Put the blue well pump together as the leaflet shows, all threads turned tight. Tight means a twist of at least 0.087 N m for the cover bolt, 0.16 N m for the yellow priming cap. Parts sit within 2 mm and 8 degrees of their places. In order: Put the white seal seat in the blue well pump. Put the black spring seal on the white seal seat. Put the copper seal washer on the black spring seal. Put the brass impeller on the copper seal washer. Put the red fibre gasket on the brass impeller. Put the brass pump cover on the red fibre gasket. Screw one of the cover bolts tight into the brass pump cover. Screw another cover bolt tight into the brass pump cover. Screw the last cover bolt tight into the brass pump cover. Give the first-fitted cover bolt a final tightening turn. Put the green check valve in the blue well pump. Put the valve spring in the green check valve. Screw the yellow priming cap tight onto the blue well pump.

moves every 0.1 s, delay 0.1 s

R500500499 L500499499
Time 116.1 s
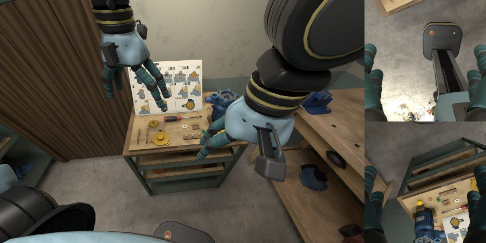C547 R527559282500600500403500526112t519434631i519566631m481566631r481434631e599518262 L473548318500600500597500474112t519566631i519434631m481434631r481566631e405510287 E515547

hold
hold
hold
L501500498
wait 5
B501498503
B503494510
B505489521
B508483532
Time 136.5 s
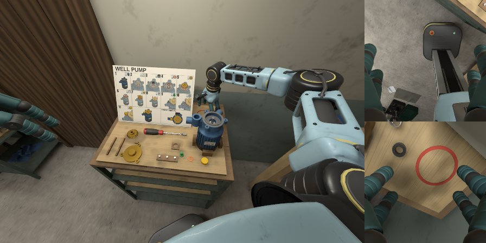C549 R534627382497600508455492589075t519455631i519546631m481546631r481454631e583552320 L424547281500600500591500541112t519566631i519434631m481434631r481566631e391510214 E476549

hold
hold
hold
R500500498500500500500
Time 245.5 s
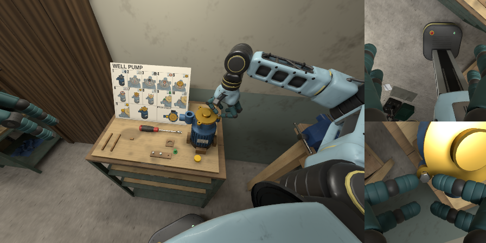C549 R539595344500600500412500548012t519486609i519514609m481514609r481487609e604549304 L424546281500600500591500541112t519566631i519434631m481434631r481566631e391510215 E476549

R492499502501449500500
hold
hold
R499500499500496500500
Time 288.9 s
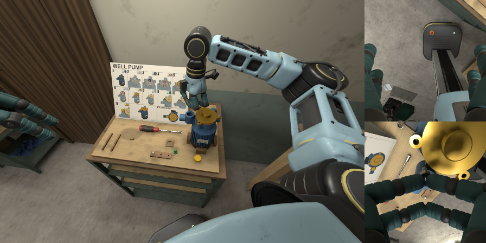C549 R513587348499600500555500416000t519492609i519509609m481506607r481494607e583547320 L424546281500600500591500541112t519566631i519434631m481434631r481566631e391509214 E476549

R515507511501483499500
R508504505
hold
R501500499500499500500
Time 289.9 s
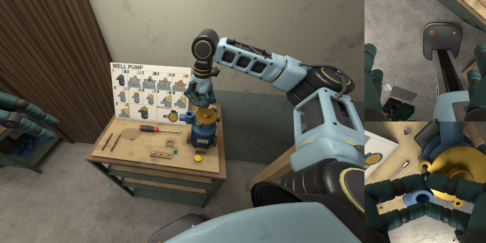C549 R517589350500600500567500426000t519492609i519509609m481506607r481494607e585549319 L424546281500600500591500541112t519566631i519434631m481434631r481566631e391509214 E476549

R498506498
R499507498
R499507498
R500507498
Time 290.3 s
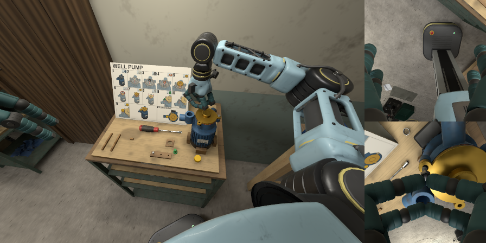C549 R516591350500600500567500426000t519492609i519509609m481506607r481494607e585549319 L424546281500600500591500541112t519566631i519434631m481434631r481566631e391509214 E476549

R501507499
R501507500
R501508500
R501507500
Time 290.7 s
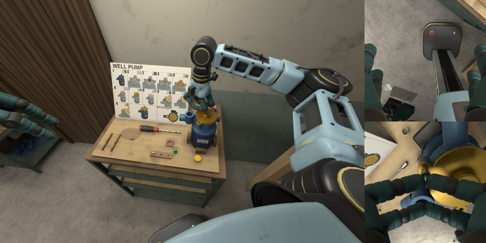C549 R516594350500600500567500426000t519492609i519509609m481506607r481494607e585550319 L424546281500600500591500541112t519566631i519434631m481434631r481566631e391509214 E476549

R501506499
hold
R500499499
hold
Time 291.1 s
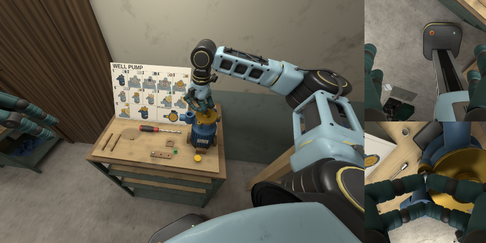C549 R517595351500600500567500426000t519492609i519508609m481506607r481494607e586550319 L424546281500600500591500541112t519566631i519434631m481434631r481566631e391509215 E476549

hold
hold
hold
hold
R498499503500524500500i500490492m500494496
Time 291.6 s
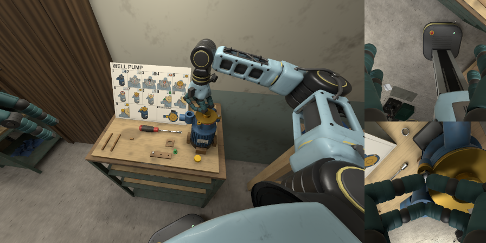C549 R516595350500600500567500426000t519492609i519508609m481506607r481494607e585550319 L424546281500600500591500541112t519566631i519434631m481434631r481566631e391509214 E476549

R497500506500548500500t500506496r500507495
R496500510500568500500m500494495
R498500511500576500500e493497503
R500499512500579500500
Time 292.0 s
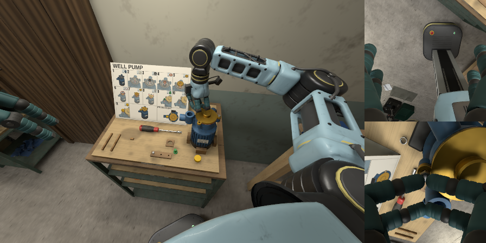C549 R515595353500600500514500401000t519492609i519508609m481506607r481495607e584551320 L424546281500600500591500541112t519566631i519434631m481434631r481566631e391509214 E476549

R503500512500580500500
R506499511501580500500
R508499509501580500500
R510499507501580500500
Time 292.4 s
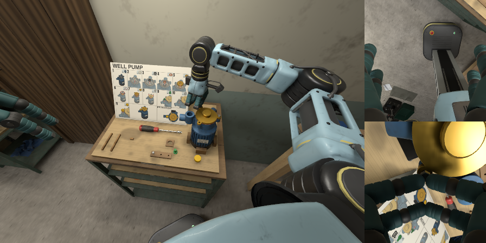C549 R517595357500600500434500425000t519492609i519508609m481506607r481495607e583550320 L424546281500600500591500541112t519566631i519434631m481434631r481566631e391509214 E476549

R512500505500580500500e505498497
R513500502500580500500
R513500500500580500500
R513500497500580500500
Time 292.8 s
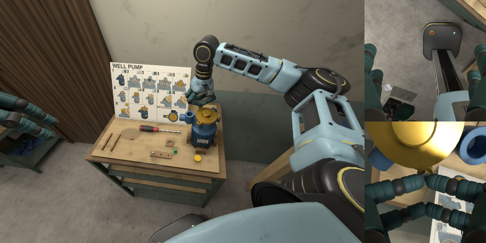C549 R520595358500600500400500501000t519492609i519508609m481506607r481495607e585550319 L424546281500600500591500541112t519566631i519434631m481434631r481566631e391509214 E476549

R512500494500580500500
R511500491500580500500e510499494
R509500489500581500500e510499494
R507500488500581500500e508499495
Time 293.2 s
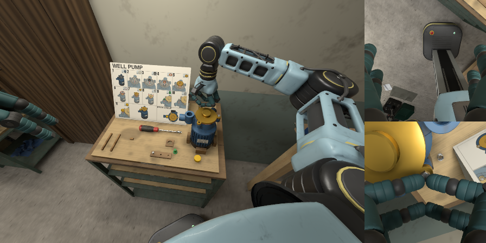C549 R524595357500600500436500577000t519492609i519508609m481506607r481495607e589550317 L424546281500600500591500541112t519566631i519434631m481434631r481566631e391509214 E476549

R504500487500577500500e506499496
R502500490500556500500
R500499494500533500500
hold
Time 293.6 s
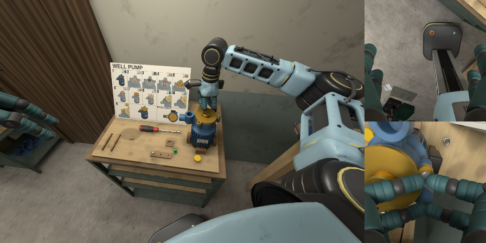C549 R525595354500600500498500600000t519492609i519508609m481506607r481495607e591550316 L424546281500600500591500541112t519566631i519434631m481434631r481566631e391509214 E476549

hold
hold
hold
R499500499500499500500t500505497i500492494m500495497r500505496
R499500500500494500500t500502499i500497498m500498499r500502499
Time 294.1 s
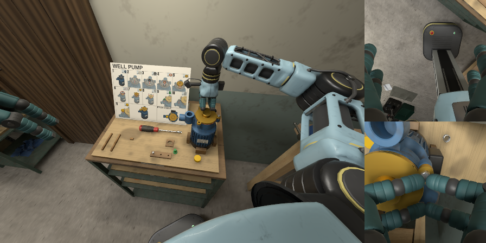C549 R525595353500600500502500600000t519492609i519508609m481506607r481495607e591550315 L424546281500600500591500541112t519566631i519434631m481434631r481566631e391509214 E476549

R499501503500475500500t500499500i500501500m500501500r500499500
R498501507500455500500t500496500i500503500m500503500r500497500
R497500509500438499500t500494500i500506500m500505500r500495500
R495500509500430500500t500494500i500506500m500506500r500494500
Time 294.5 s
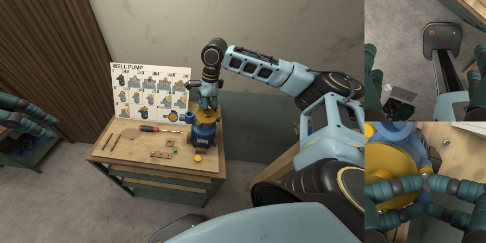C549 R525595355500600500466500594006t519488609i519511609m481509608r481491608e590551316 L424546281500600500591500541112t519566631i519434631m481434631r481566631e391509214 E476549

R493499508500427500500t500497500i500503500m500505501r500495501e489498506
R491499507500427500500
R490499505501426500500
R489499503501426500500m500501501
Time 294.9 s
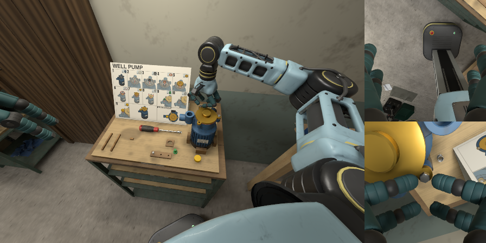C549 R522595358500600500409500542012t519485609i519514609m481513608r481487609e587550318 L424546281500600500591500541112t519566631i519434631m481434631r481566631e391509214 E476549

R488499500500426500500
R488499498500426500500e490499505
R489499496500426500500e492497504
R490500493500426500500
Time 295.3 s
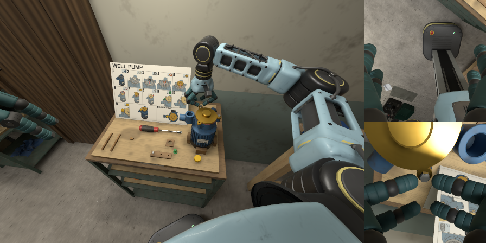C549 R519595358500600500403500474012t519485609i519514609m481514609r481487609e584550319 L424546281500600500591500541112t519566631i519434631m481434631r481566631e391509214 E476549

R491500491500426500500
R492500490500426500500
R494499489500426500500
R497499488500426500500
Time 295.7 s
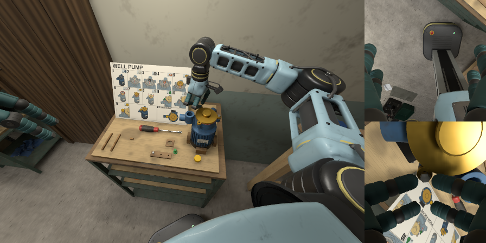C549 R516595356500600500460500408012t519485609i519514609m481514609r481487609e583551320 L424546281500600500591500541112t519566631i519434631m481434631r481566631e391509214 E476549

R499499487500426500500e503498498
R502500487500426500500
R504500487500426500500
R505499488500430500500
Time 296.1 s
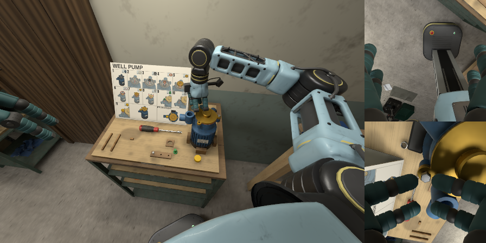C549 R516595352500600500538500407012t519485609i519514609m481514609r481487609e584550319 L424546281500600500591500541112t519566631i519434631m481434631r481566631e391509214 E476549

R505499492499449500500
R503499495499470500500
hold
hold
